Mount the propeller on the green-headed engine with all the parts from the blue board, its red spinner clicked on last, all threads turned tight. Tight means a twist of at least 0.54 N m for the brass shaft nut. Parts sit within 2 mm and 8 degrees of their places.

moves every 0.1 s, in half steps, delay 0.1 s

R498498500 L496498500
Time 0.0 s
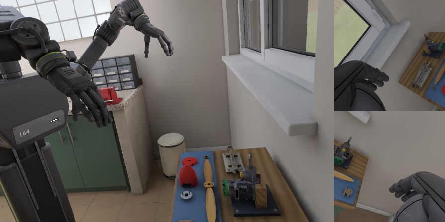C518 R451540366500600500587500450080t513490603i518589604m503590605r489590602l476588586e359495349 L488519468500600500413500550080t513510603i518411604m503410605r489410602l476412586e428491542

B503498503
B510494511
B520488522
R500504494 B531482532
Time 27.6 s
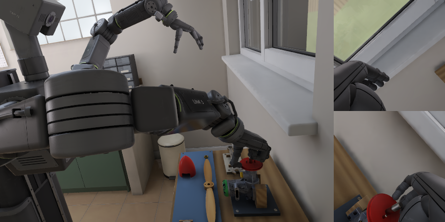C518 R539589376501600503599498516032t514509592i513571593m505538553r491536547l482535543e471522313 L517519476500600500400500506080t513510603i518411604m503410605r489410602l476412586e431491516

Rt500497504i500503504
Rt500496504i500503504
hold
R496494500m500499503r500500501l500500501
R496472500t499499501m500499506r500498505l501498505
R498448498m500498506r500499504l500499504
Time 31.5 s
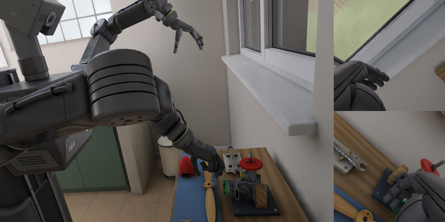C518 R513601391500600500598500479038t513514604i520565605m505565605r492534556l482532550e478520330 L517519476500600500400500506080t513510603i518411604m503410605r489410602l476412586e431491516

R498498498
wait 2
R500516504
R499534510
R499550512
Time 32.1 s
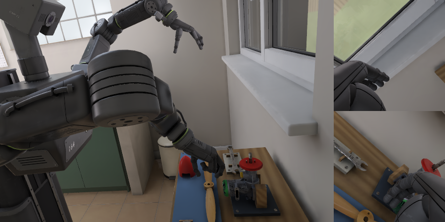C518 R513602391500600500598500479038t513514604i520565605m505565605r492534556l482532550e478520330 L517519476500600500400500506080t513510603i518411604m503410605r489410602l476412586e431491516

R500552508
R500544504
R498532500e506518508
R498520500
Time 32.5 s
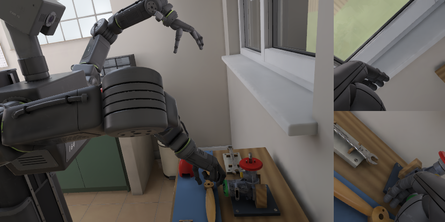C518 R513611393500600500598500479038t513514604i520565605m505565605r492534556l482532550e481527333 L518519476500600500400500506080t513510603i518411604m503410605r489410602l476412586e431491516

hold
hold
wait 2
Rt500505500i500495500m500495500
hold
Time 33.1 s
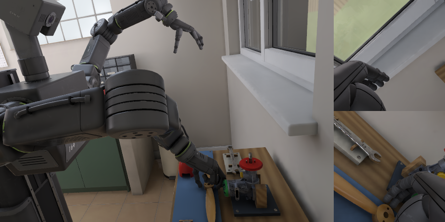C518 R513612393500600500598500479038t513514604i520565605m505565605r492534556l482532550e481528334 L517519476500600500400500506080t513510603i518411604m503410605r489410602l476412586e431491516

Rt500505500i500495500
Rt500504500i500495500m500495500
Rt500504500i500495500
Rt500504500i500495500m500496500
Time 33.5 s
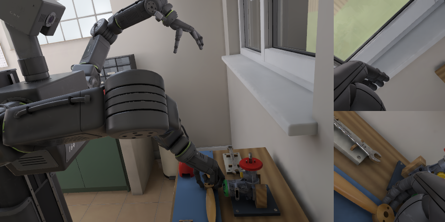C518 R513612393500600500598500479028t513519604i520559605m505560605r492534556l482532550e481528334 L517519476500600500400500506080t513510603i518411604m503410605r489410602l476412586e431491516

Rt500501500i500499500m501500500
Rt500508498i500497499m500497499r500500499l501500499
Rt501515496i499494498m500494498r500500497l501500498
Rt502519494i499491497m499492497
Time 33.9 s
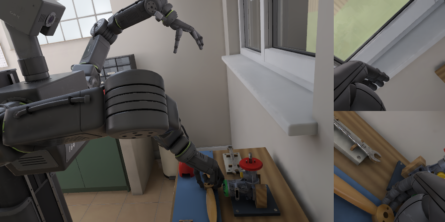C518 R513612393500600500598500479025t513520605i520558606m506558605r492534556l482532550e481528334 L517519476500600500400500506080t513510603i518411604m503410605r489410602l476412586e431491516

R498494498t502517495l501500498
R496488498t502517495i499490497m499491497r500500498l501500498
R498476498r500500498
R498464498m500491497r500500498l500500498
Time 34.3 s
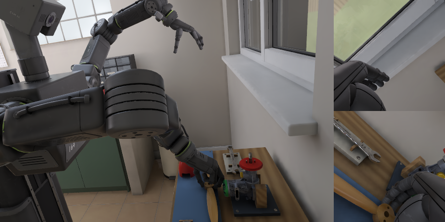C518 R513612393500600500598500479023t513522604i520557605m505557605r492534553l483532548e481527334 L517519476500600500400500506080t513510603i518411604m503410605r489410602l476412586e431491516

R498462498
Rr500500498l500500498
hold
R498496498
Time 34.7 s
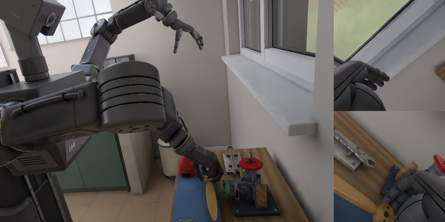C518 R513606393500600500598500479023t513522604i521557605m505557605r492533551l482532546e480524333 L517519476500600500400500506080t513510603i518411604m503410605r489410602l476412586e431491516

Rr500501498l500501499
hold
R498494498
R500474498
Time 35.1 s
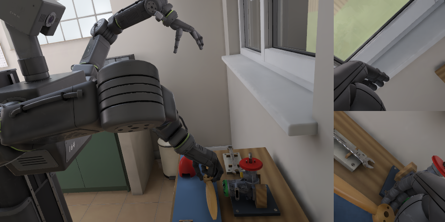C518 R513606393500600500598500479023t513522604i521557605m505557605r492534548l482533544e480524332 L517519476500600500400500506080t513510603i518411604m503410605r489410602l476412586e431491516

R502450496r500501499l500501499e490466493
R511422491500502500500e482438495
R521404485e472416492
R533398478500504500500e469422486
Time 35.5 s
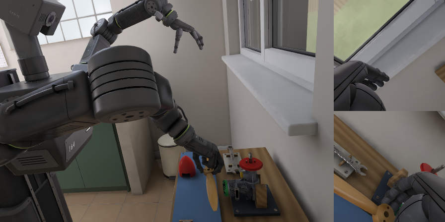C518 R514597392500600500598500479023t513522604i521557605m505557605r492535548l482534543e478519331 L517519476500600500400500506080t513510603i518411604m503410605r489410602l476412586e431491516

R544398470e467438478
R554404465i498490498r499501499l500501499
R560412459498502498500
R571432454498504498500
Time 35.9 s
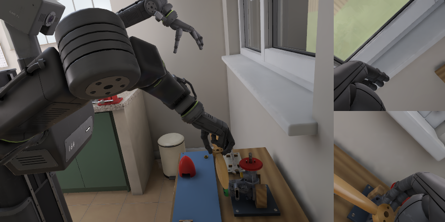C518 R522580387500600500597500477023t513522604i520557605m505557605r491536547l482535543e473507328 L517519476500600500400500506080t513510603i518411604m503410605r489410602l476412586e431491516

R577452448
R575482450
R563502455500502498500
R540512470
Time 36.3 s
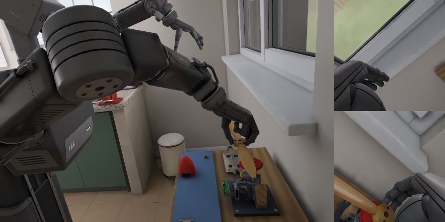C518 R535573379500600499597499476023t513522604i520557606m505557605r491536547l481535542e471507324 L517519476500600500400500506080t513510603i518411604m503410605r489410602l476412586e431491516

hold
hold
hold
hold
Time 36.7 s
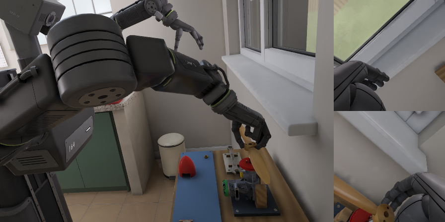C518 R539575376501600499597499475023t513522604i520557606m505557605r491536547l481535542e472509324 L517519476500600500400500506080t513510603i518411604m503410605r489410602l476412586e431491516

hold
R498508500502500498500
R498518500
R496522500504500498500
R496518498502500498500
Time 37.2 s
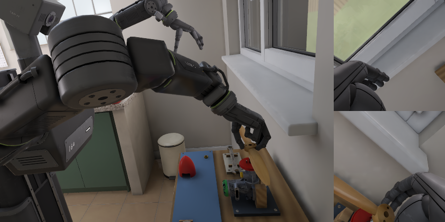C518 R539576377502600500597498475023t513522604i520557606m505557605r491536547l481535542e472510324 L517519476500600500400500506080t513510603i518411604m503410605r489410602l476412586e431491516

R498516498
R498514498
hold
hold
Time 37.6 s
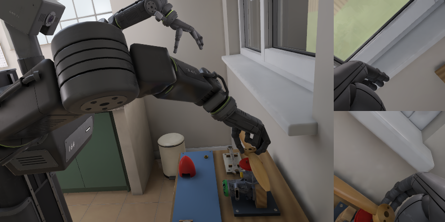C518 R539579377503600501597498475023t513522604i520557606m505557605r491536547l481535542e473511323 L517519476500600500400500506080t513510603i518411604m503410605r489410602l476412586e431491516

hold
R498502498t502513497i499492498m500494498
R498500498t501505499i500497499m500498499
Rt500499500i500501500m500501500
R498498498t500499500i500501500m500501500
R498486498500500504500t500499500i500502500m500502500
R498474498500500506500t500498500i500503500m500503500
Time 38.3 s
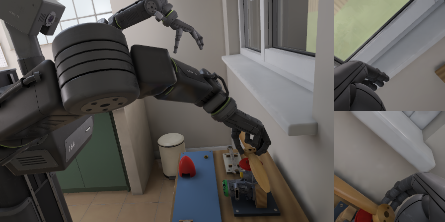C518 R539579377503600500597498475026t513519604i520558606m505558605r491536547l481535542e473512323 L517519476500600500400500506080t513510603i518411604m503410605r489410602l476412586e431491516

R498474498t500497500i500504500m500504500
Rt500497500m500502500
Rt500498500m500501500r500499503l500499503
Rm500501500l501497503
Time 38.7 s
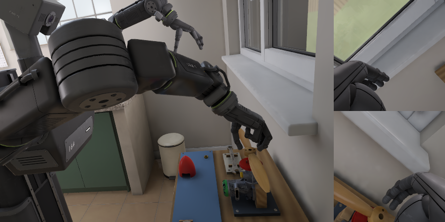C518 R539576377500600500597500475033t513516604i520562606m505562605r491536547l481535542e472510323 L517519476500600500400500506080t513510603i518411604m503410605r489410602l476412586e431491516

Rr500498506l500499504
Rr500499503l501498503
Rt500506500i500493500m500495500r500499505l501500505
Rt500511500i500488500m500489500
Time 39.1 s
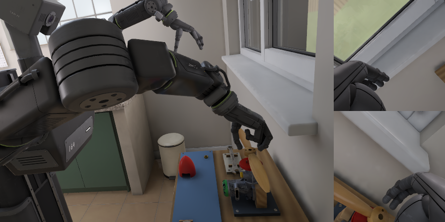C518 R539576377500600500597500475034t513516604i520562606m505562605r491534552l482533547e472510323 L517519476500600500400500506080t513510603i518411604m503410605r489410602l476412586e431491516

Rt500506499i499496499m500498500l500500502
Rt502522493i498489496m500490496r500501499l500500499
Rt500502500i500497500m500497500r500500501l500499500
Rl500500501
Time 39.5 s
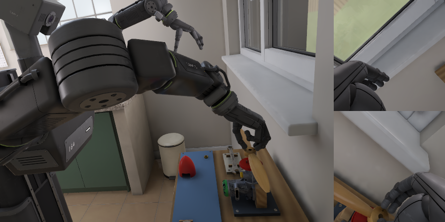C518 R539576377500600500597500475007t513532602i519551604m505553603r491534554l482533549e472510323 L517519476500600500400500506080t513510603i518411604m503410605r489410602l476412586e431491516

Rt499493502i501504501m500502501r500500501l500500501
Rt502517494i499492497m500492497r500500499l500501499
Rt500500501i500499500m500499501r500501500l501500500
Rt501506498i499496499m500497499r500500499l501500499
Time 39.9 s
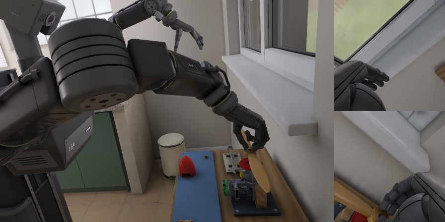C518 R539576377500600500597500475001t514535602i520548604m505549603r491534555l482533550e472510323 L517519476500600500400500506080t513510603i518411604m503410605r489410602l476412586e431491516

Rt499491503i500504502m500503502r500500501l500500501
hold
hold
R498506500
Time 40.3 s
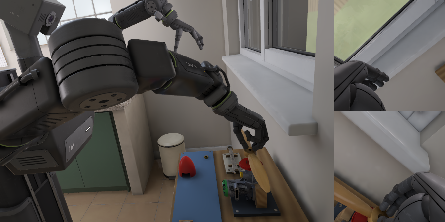C518 R539576377500600500597500475008t513529604i519551606m505551605r491534556l482533550e472510323 L517519476500600500400500506080t513510603i518411604m503410605r489410602l476412586e431491516

R498512500
R498520498
R496526498
R498532498t500499500 L500500498
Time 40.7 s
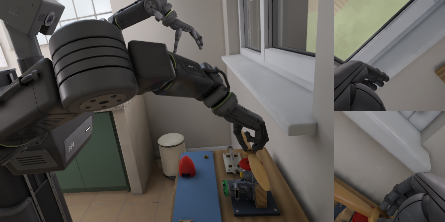C518 R539577377500600500597500475010t513528604i519551606m505551605r491534556l482533550e473511323 L517519476500600500400500506080t513510603i518411604m503410605r489410602l476412586e431491516

R498532498i501500499
R496536498
R496538498t500499501
R496540498i500501500
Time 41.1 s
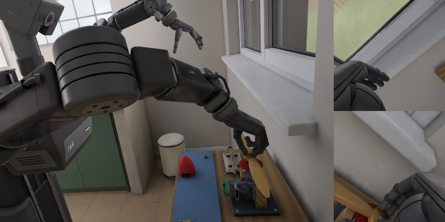C518 R539580377501600500597499475010t513528604i520551604m505551605r491534556l482533550e473512323 L517519476500600500400500506080t513510603i518411604m503410605r489410602l476412586e431491516

R498538498t500504499i500499500m500499500r500500498l501500498
Rt501505498m500498499
R496526498r500500497
Ri499498500m500499500l500500498
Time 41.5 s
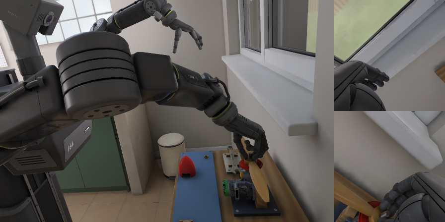C518 R539582377501600500597499475008t513529604i520551604m505549604r491534554l482533549e474514323 L517519476500600500400500506080t513510603i518411604m503410605r489410602l476412586e431491516

Rr500500498
hold
Rr500500498l501500498
R498514496t502509498i500495499m500497499r500501498
R498496496t502516495i499492498m500494498e498490504
